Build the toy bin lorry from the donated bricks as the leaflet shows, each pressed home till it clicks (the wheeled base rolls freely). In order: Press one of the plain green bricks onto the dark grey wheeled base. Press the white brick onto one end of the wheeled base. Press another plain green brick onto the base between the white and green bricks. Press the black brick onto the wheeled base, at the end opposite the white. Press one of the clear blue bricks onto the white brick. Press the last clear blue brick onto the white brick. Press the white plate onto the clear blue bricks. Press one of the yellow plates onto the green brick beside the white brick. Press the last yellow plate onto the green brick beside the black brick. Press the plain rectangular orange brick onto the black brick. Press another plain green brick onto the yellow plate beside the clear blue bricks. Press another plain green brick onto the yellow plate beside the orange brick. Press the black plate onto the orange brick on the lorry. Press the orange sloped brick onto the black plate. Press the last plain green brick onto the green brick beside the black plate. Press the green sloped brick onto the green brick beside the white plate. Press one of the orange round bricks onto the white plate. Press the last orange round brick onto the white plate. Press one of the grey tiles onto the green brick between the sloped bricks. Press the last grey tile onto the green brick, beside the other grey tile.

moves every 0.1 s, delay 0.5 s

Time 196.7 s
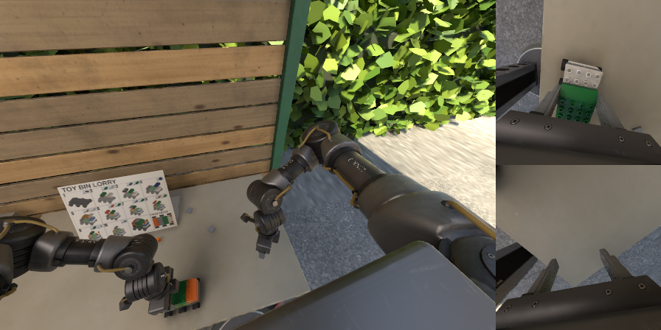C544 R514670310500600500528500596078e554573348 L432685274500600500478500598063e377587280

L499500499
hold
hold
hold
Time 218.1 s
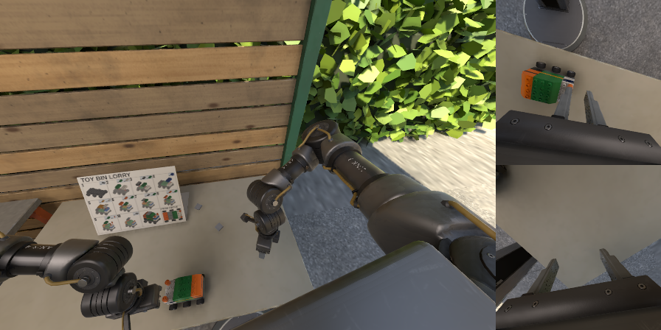C544 R514670310500600500528500596078e556573346 L423669265500600500403500478024e368579276

B500500500
B500500503
L499501499 B500500506
B500500508
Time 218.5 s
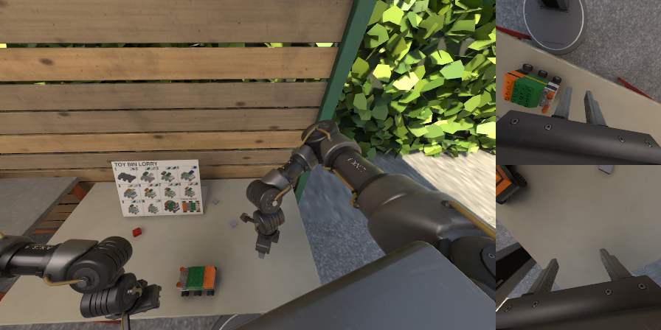C544 R515669310500600500528500596078e555573347 L424669265500600500403500478024e368579274

B500500509
R501500500 B500500510
B500500512
B500500513
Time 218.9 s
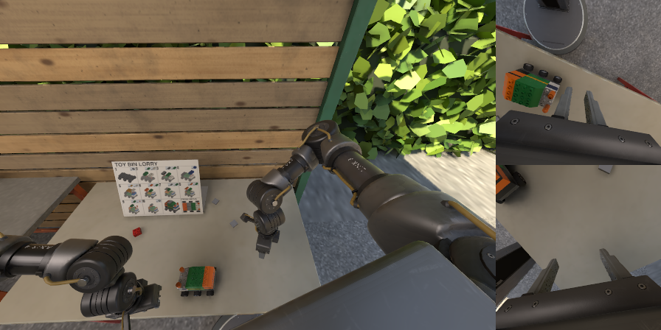C544 R514670310500600500528500596078e554573347 L423669265500600500403500478024e367579273

B500500514
B500500514
B500500515
B500500516
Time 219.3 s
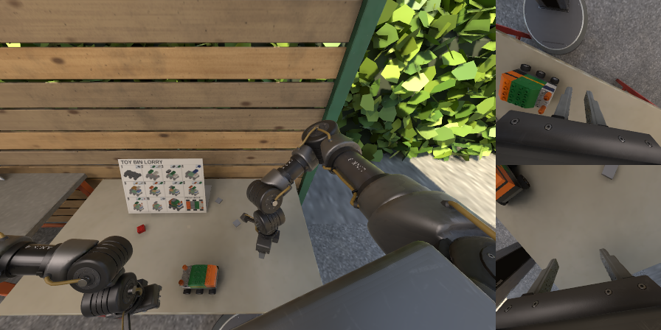C544 R514670310500600500528500596078e554573347 L423669265500600500403500478024e367579274

B500500517
B500500517
B500500518
B500500518
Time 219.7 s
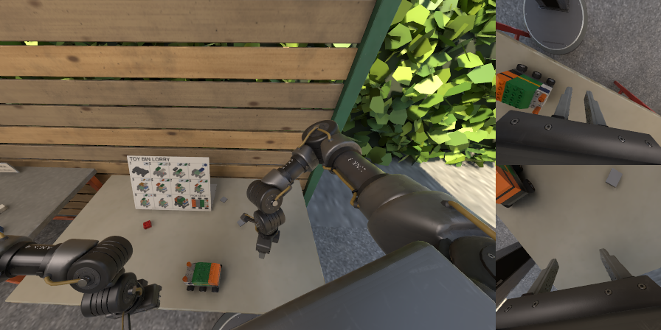C544 R515670310500600500528500596078e554573347 L424669265500600500403500478024e367579273

B500500518
B500500518
B500500518
B500500517
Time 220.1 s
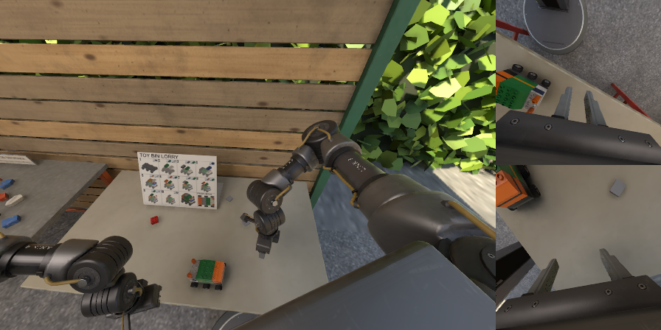C544 R514670310500600500528500596078e555573347 L424669265500600500403500478024e367579274

B500500517
B500500516
B500500516
B500500514
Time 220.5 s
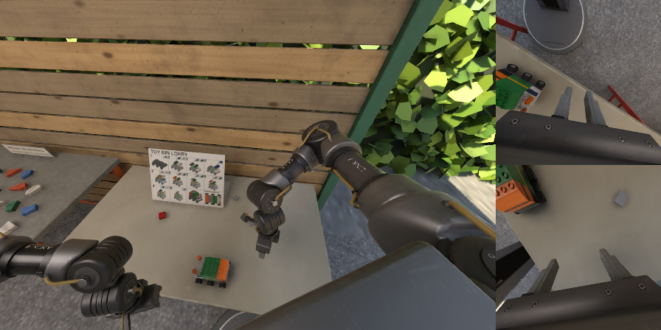C544 R514670310500600500528500596078e555573347 L424669265500600500403500478024e367579274

B500500514
B500500513
B500500512
B500500510
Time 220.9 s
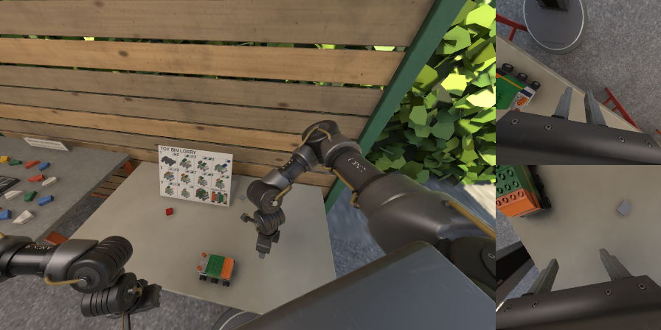C544 R515670310500600500528500596078e555573347 L424669265500600500403500478024e367579274

B500500509
B500500507
B500500506
B500500505
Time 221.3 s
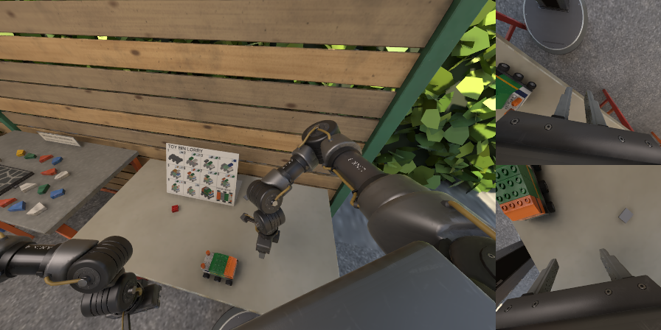C544 R514670310500600500528500596078e555573347 L424669265500600500403500478024e367579274

hold
hold
hold
hold
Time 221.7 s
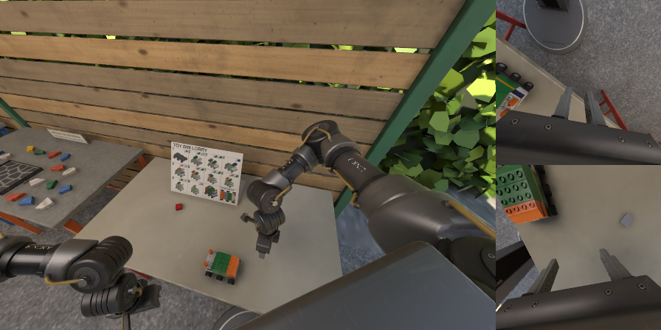C544 R515670310500600500528500596078e554573347 L424669265500600500403500478024e367579273

hold
hold
hold
hold
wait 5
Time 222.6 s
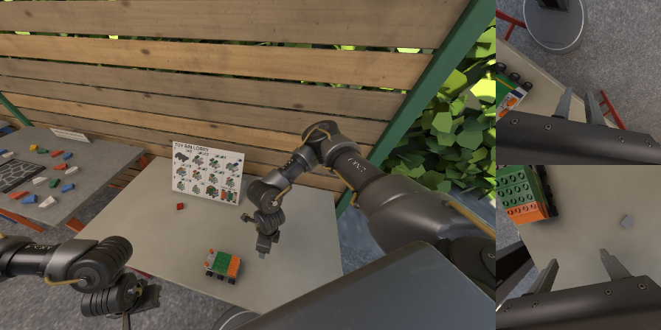C544 R514670310500600500528500596078e554573347 L424669265500600500403500478024e367579273

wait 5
R501505509500506500496 L496493506
R503511520500512500488 L492485513
R505517532500520500500 L487475521
R505521540500524500480 L484469527e489455499
R506524545500528500500 L482465530e490449498
R506525546500529501496 L481464531e489452494
R506526547500530501500 L482466529
R506526546501529500500 L484470525
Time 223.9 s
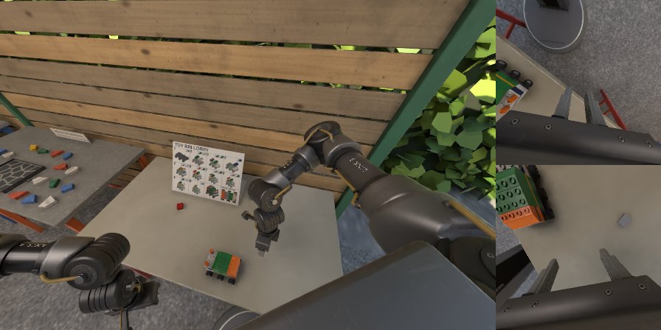C544 R515672315500600500538500593071e559574347 L422665269500600500403500478024e365573273

R505526541501527500500 L488479518
R504525535501523500500 L492486512
R503520523500515500500
R502515513500507500500 L499497502
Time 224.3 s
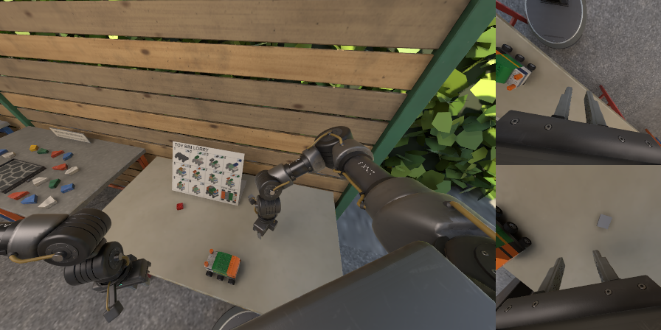C544 R517681330500600500566500575054e565578346 L415654278500600500403500478024e361558271

R501508504501502500500
hold
hold
hold
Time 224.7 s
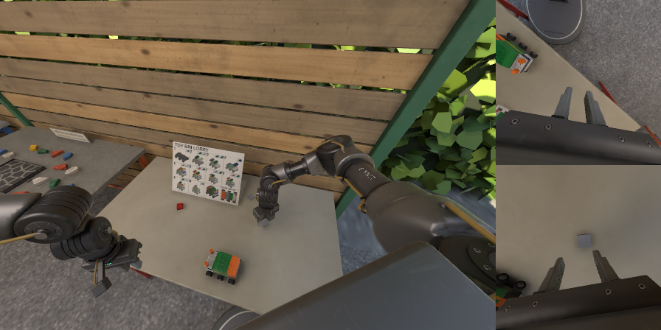C544 R519691347500600500588500547054e567584344 L410644286500600500403500478024e359550268

R500500500
R501507500
R504519499499501501500
R505525498
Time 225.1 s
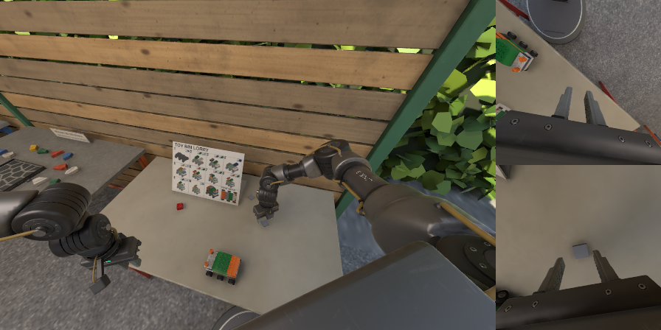C544 R520695350500600500591500541054e566586343 L410644287500600500403500478024e359549268

R504518499500501500500
R501510500
R500506500
R500504500
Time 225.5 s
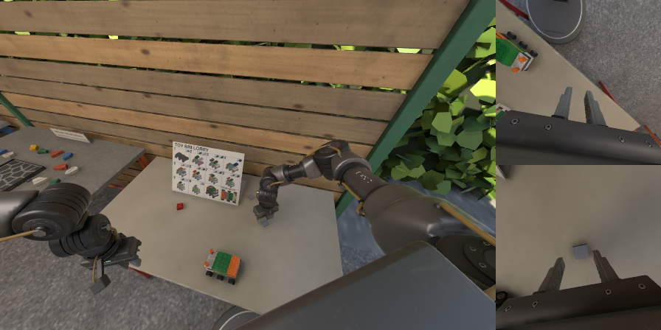C544 R520698350500600500591500541054e566588342 L410644287500600500403500478024e359549268

hold
hold
R500500500500500500466
hold
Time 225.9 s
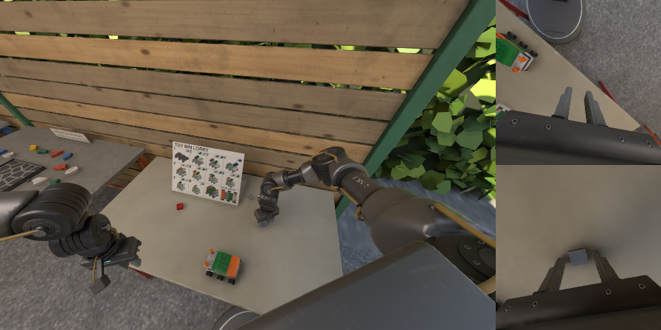C544 R521703350500600500592500540054e565592341 L410644287500600500403500478024e359549268

hold
hold
hold
hold
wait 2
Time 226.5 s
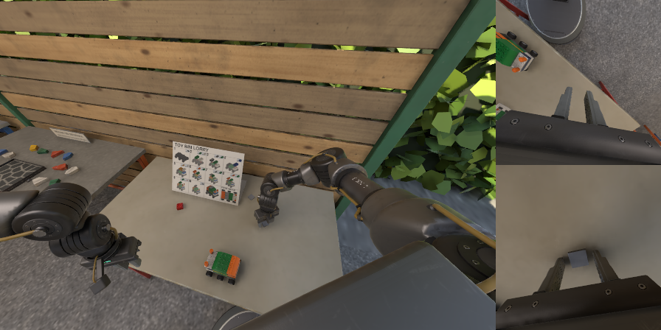C544 R521704350500600500592500540039e565592341 L410644287500600500403500478024e359549268

R500488500
R499477498500501500500
R491467490500505500500e504480508
R482466479500510500500e496483507
R472470470500514500500e486490505
R466477464500516500500
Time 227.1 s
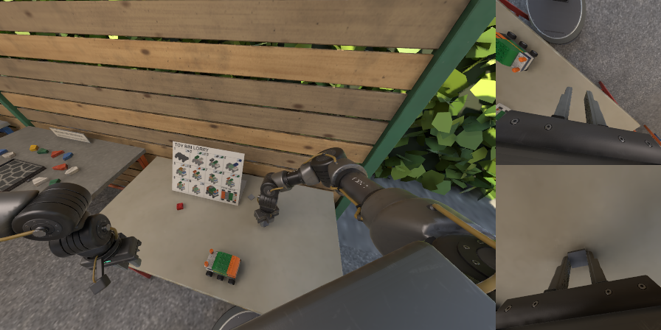C544 R521704350500600500592500540030e565592341 L410644287500600500403500478024e359549268

R463482460500517500500
R463483459499517500500
R464484459499517500500
R463485459500517500500e457501496
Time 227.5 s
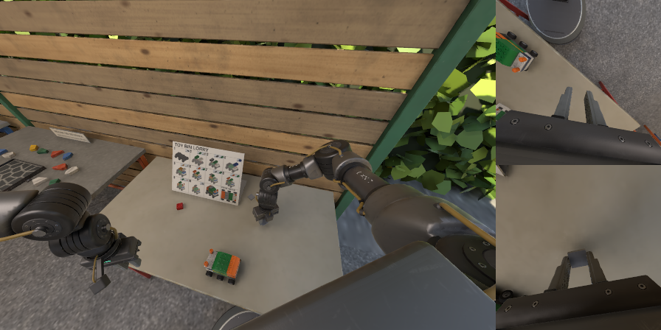C544 R516692345500600500595500532030e565585344 L410643287500600500403500478024e359549268

R463485459500517500500e450493496
R463485460500517500500e446486495
R466486463500516499500e448486492
R470490467499514499500e455492489
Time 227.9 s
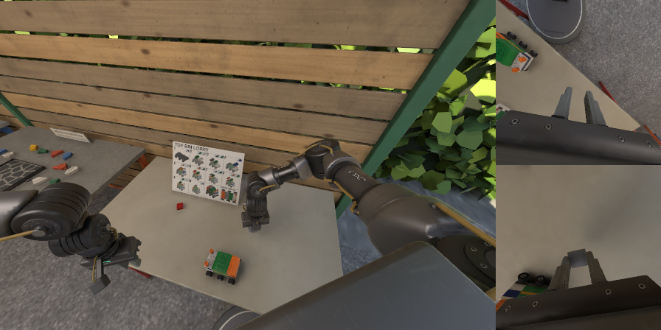C544 R503684329499600500600501510030e553587343 L410643287500600500403500478024e359549268

R476495473499511500500e463494489
R481499478500508501500e470493491
R487501485500505501500e478495492 L501500500
R492502491e487500494
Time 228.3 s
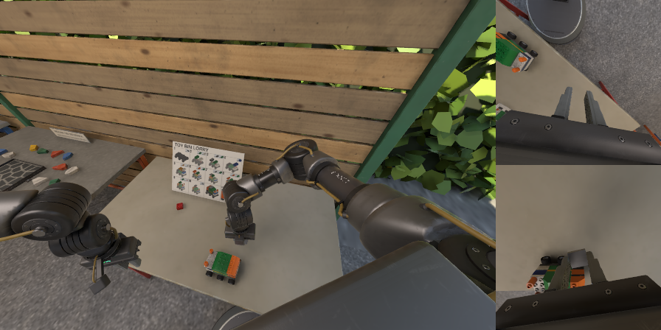C544 R490679316499600501599501490030e538584342 L410643287500600500403500478024e359549268

R496502496
hold
hold
hold
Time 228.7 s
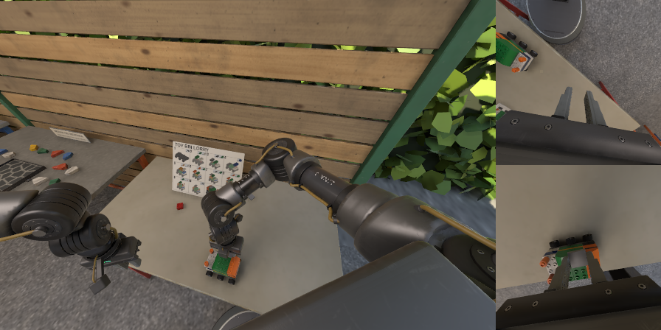C544 R480676305500600500597500474030e523581338 L410644287500600500403500478024e359549268

hold
hold
hold
R500500500500500499500
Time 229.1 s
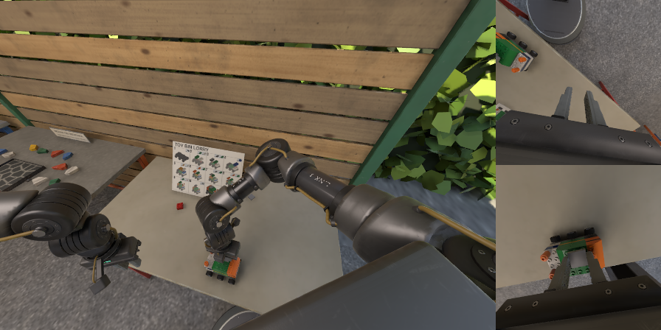C544 R477677302500600500596500472030e520581337 L410644287500600500403500478024e359549268

hold
hold
R502501500
R503503500
R503503500
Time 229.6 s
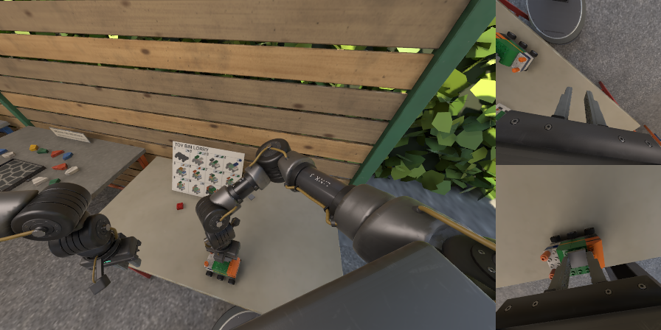C544 R477677302500600500596500472030e520581337 L410644287500600500403500478024e359549268

R502502500
R501503500
R500504499
R500504499
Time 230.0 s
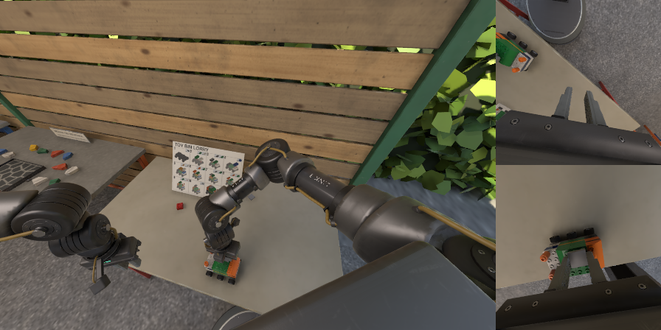C544 R478678302500600500596500472030e520582337 L410644287500600500403500478024e359549268

R499502498
R500502499
R500503499
hold
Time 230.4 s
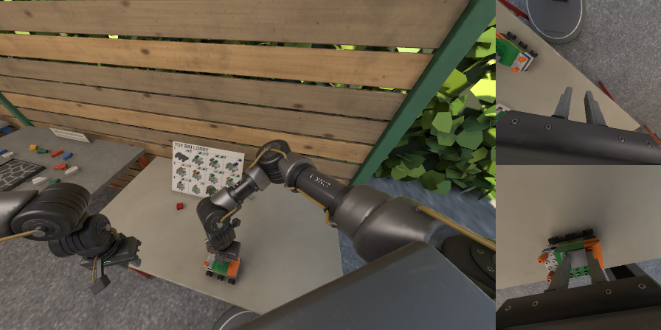C544 R478679302500600500596500472030e520582337 L410644287500600500403500478024e359549268

hold
hold
R500501499
R500500499500500500510
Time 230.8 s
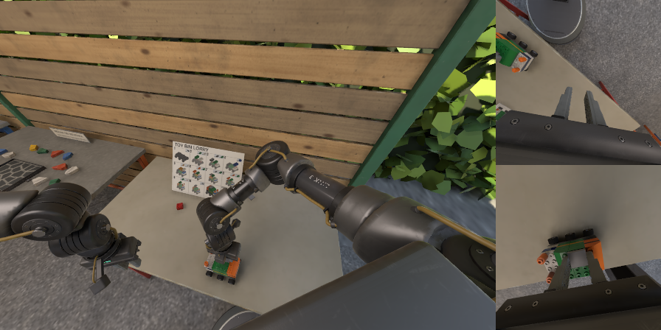C544 R478679302500600500596500472030e520583336 L410644287500600500403500478024e359549268

R500498499500500500509
R500497499
R500497500
hold
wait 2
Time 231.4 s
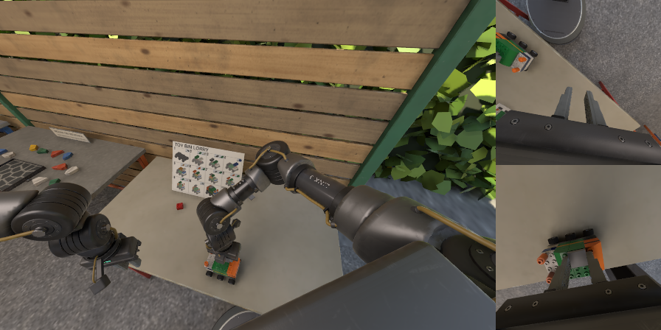C544 R478679302500600500596500472040e520583336 L410644287500600500403500478024e359549268

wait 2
R500497500
R500495500
R499496501
R498498501
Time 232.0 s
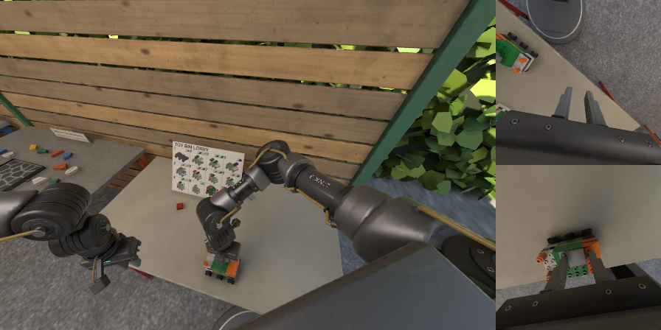C544 R478678302500600500596500472039e520582336 L410644287500600500403500478024e359549268

R497499501
hold
hold
R500500500500500500472
hold
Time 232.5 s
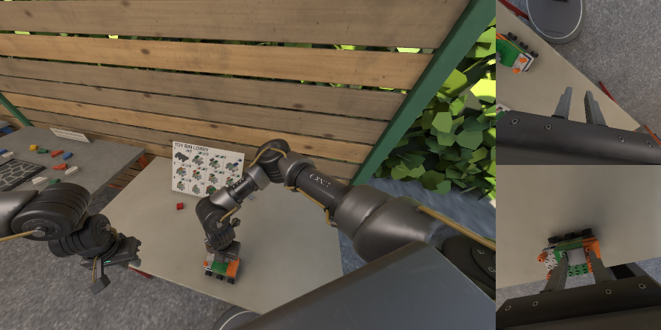C544 R478677302500600500596500472039e520581337 L410644287500600500403500478024e359549268

hold
hold
hold
hold
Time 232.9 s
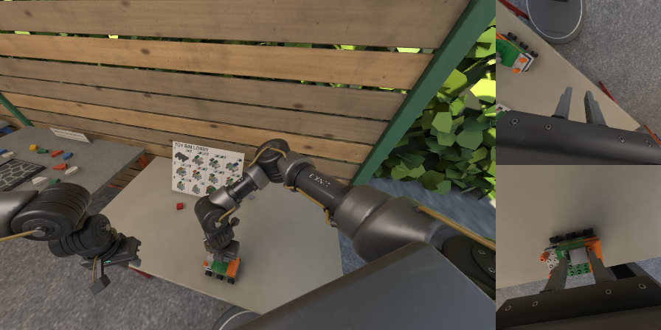C544 R477677302500600500596500472039e519581337 L410644287500600500403500478024e359549268

hold
R501502499
R501505499
R501509500
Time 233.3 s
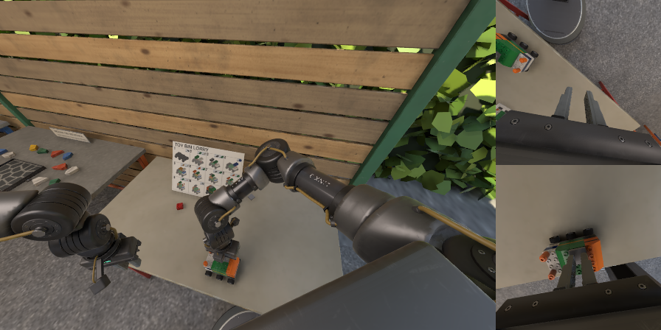C544 R477677302500600500596500472011e519581337 L410644287500600500403500478024e359549268

R500511501
R501511500
hold
hold
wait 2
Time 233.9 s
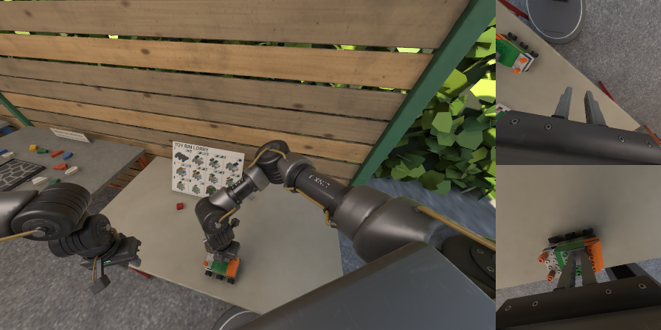C544 R477678302500600500596500472011e519582336 L410644287500600500403500478024e359549268

hold
hold
R502497503
R504485508
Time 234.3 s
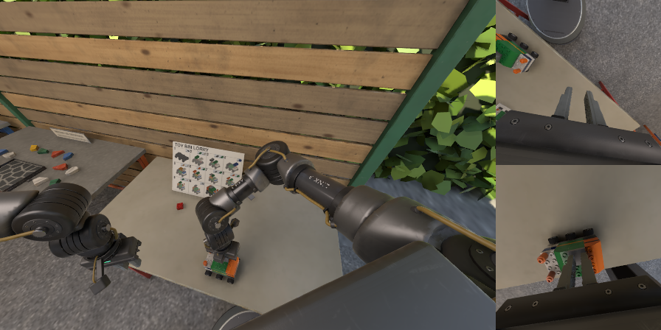C544 R477679303500600501596500472011e519583337 L410644287500600500403500478024e359549269

R507474523
R512469536
R515472544
R514478544
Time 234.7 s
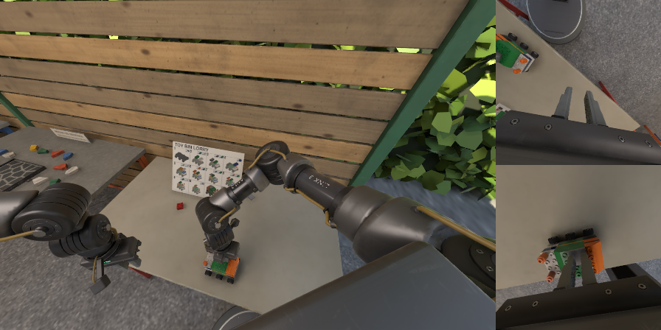C544 R477679303500600501596500472011e519583337 L410644287500600500403500478024e359549269

R511485534
R507491522e514488506
R503495510e506491503
hold
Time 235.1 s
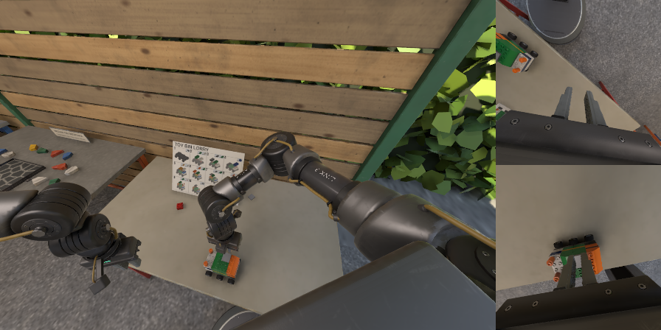C544 R480671310500600500596500472011e525576340 L410643287500600500403500478024e359549268

R500500500500500500500
hold
hold
R500502500 L500502500
